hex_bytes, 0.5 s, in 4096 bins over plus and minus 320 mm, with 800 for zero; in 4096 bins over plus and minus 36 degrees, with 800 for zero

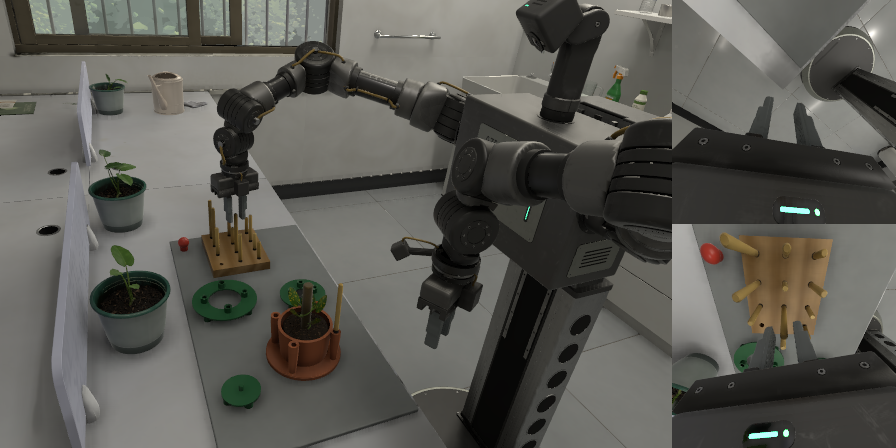R -209 626 1108, 0 100 0, 79 0 62, 26. L 208 526 594, 0 100 0, 60 0 80, 30. Base. Camera 773, 4 49 87, 100 -8 0

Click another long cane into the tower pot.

7FC800839800800800C36800800800800800800BA9800800800
